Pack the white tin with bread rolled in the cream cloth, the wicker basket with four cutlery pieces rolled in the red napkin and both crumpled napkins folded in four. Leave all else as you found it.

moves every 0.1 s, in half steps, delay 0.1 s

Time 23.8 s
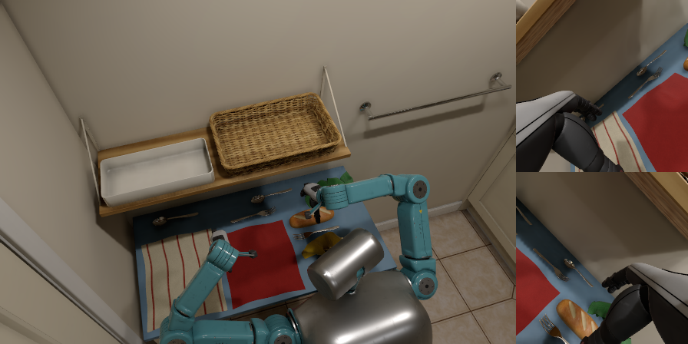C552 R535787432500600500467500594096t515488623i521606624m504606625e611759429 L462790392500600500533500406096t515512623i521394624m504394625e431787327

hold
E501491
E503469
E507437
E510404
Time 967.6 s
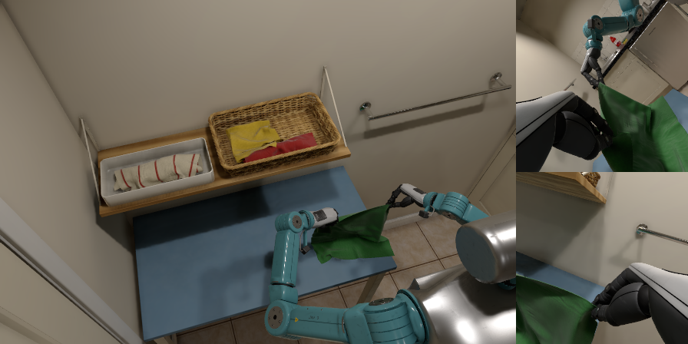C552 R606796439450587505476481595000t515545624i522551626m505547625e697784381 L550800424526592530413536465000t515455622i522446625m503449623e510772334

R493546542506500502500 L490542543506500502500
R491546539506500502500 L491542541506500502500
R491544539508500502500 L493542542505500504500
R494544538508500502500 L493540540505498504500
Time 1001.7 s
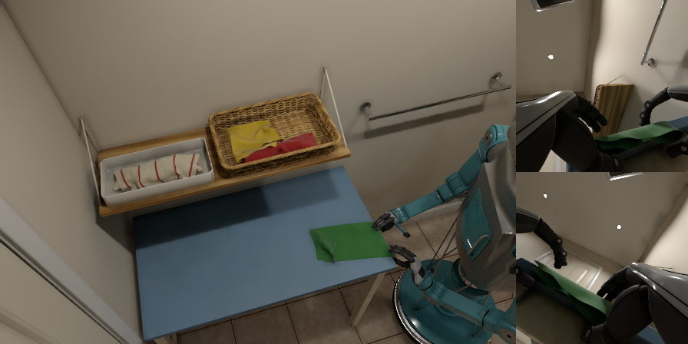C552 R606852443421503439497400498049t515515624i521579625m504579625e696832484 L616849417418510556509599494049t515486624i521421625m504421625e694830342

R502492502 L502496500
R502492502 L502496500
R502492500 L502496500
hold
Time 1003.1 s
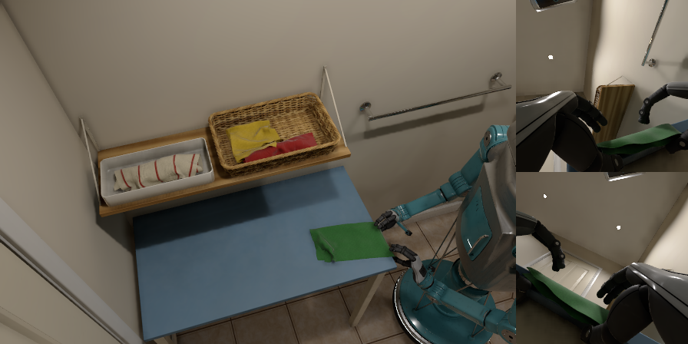C552 R608850444421503439497400498049t515515624i521579625m504579625e700832486 L617847417418510556509599494049t515486624i521421625m504421625e695830341

R509496505 L500494500
R509494505 L500494500
R509492505 L502494500
R509492505 L502494500
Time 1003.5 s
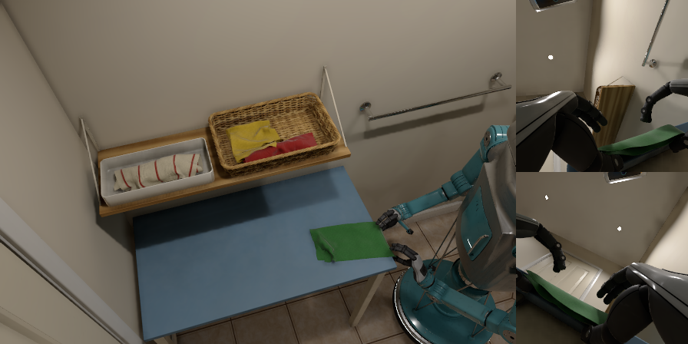C552 R610848445421503439498400497049t515515624i521579625m504579625e703832487 L617846417418510556509599494049t515486624i521421625m504421625e696830341

R509494503 L500494500
R509494503 L500496500
R509494505 L500496500
R509492505 L502494500
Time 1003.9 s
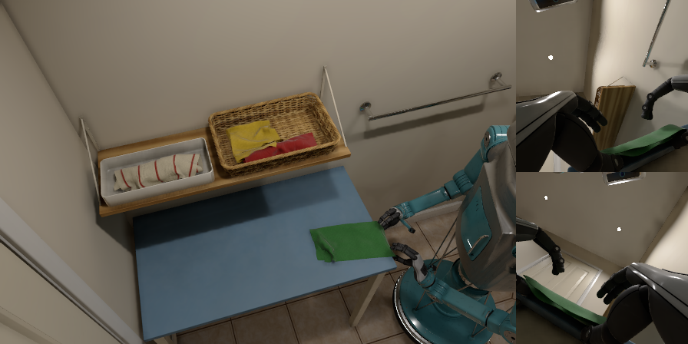C552 R611847445421503439498400497049t515515624i521579625m504579625e705832488 L617845417418510556509599494050t515486624i521421625m504421625e696829340

R509492503 L500494500
R507490503 L500496500
R505492503 L500496500
R503492504
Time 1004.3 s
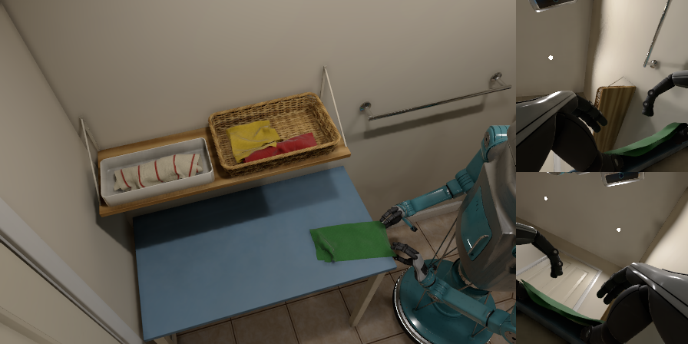C552 R613845446421503439498400497049t515515624i521579625m504579625e708832489 L617844417418510556509599494050t515486624i521421625m504421625e697829340

R503494504 L500496500
R502494502
R502494502
R502494502 L500498500
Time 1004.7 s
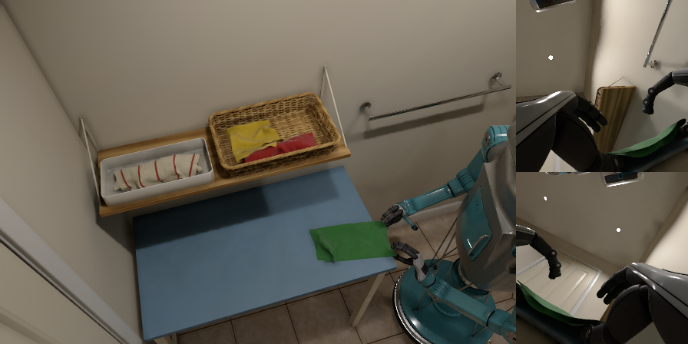C552 R613844447421503439498400497049t515515624i521579625m504579625e709831489 L617843417418510556509599494050t515486624i521421625m504421625e697829340

R502496502
hold
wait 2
Rt500502500i500499500m500499500 Lt500498500i500501500m500501500
R500502500t500508499i500495499m500497499 L500502500t500492500i500505500m500503500
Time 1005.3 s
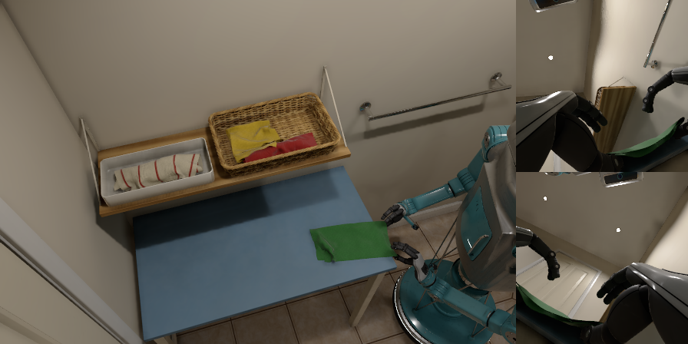C552 R614843447421503439498400497049t515515624i521579625m504579625e710831490 L617843417418510556509599494049t515485624i521421625m504421625e697829340

R500504500498498498500t500504500i500496500m500496500 L500504500t500496500m500504500
Rt500509499i500494500m500497500 L500504500t500490499i499506499m500504499
R500504500500500500500t499500500i500499500 L502504500t500499500i500502500m500502500
Rt500502500i500498500m500499500 L502504500t500496500i500504500m500502500
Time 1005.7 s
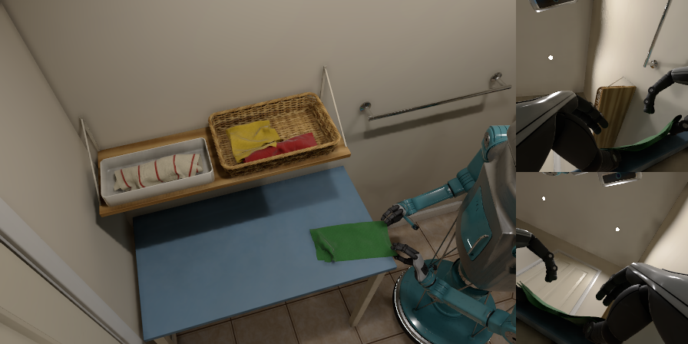C552 R614844447421503439497400498036t515523624i521573625m504575625e709831490 L617844417418510556509599494036t515477624i521427625m504426625e697829340

R500504500t501511498i500492499m500495499 L500504500t501487498i500510499m500506499
Rt500503500i500496500m500496500 L500504500t500498500i500503500m500504500
R500504500m500496501 L500504500t500498500i500502500m500502500
Rt500501500i500499500m500499500 Lt500494499i500505499m500503500
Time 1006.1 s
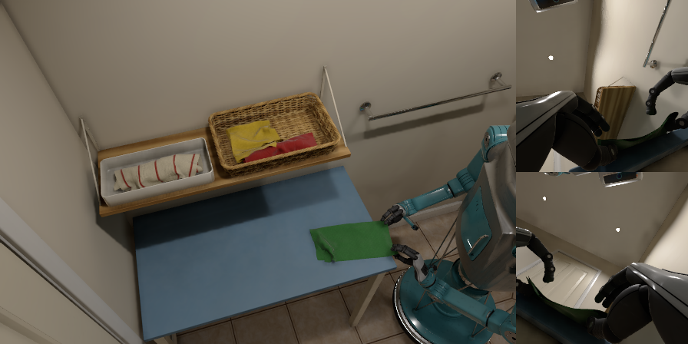C552 R614845447421503439497400498028t516527624i521568625m504571625e709831489 L617845417418510556509599494026t516472624i521432625m504430625e696829340

R500504500t501514497i500491498m500496499 L500502500t500501501i500501501
Rt500502501i500497501m500495500 L500504500t500496500i500503500
R500504500i500499501 L500504500t499503501i500499501m500501501
R500504500t499497502i500500501m500496501 L500504500498502500500t500499500i500502500m500500501
